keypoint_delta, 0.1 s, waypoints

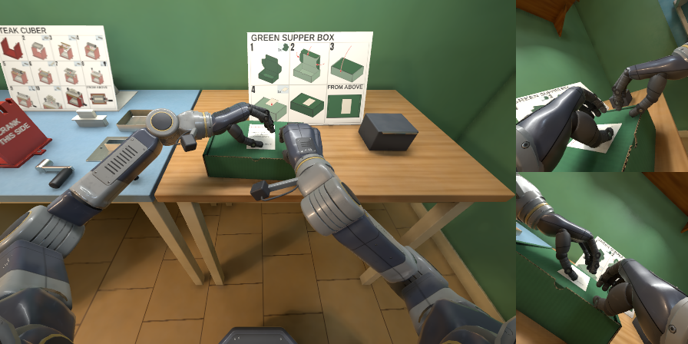R 68 310 400, -8 69 72, -8 -72 69, 17, tips 15 31 124, 21 63 125, 4 63 125, -12 64 122, -28 66 109. L 16 304 437, 74 66 9, -59 71 -37, 31, tips 17 -23 124, 21 -69 125, 4 -69 125, -13 -70 122, -27 -72 109. Base. Head 0 45. Camera 1271, 0 71 71, 100 0 0

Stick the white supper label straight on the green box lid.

R500503502502508492500492508t499488502r500500500l500499500 L502502498493508496504498503t500508501i500500500m500499500r500500500l500500500 B500499500 E501499
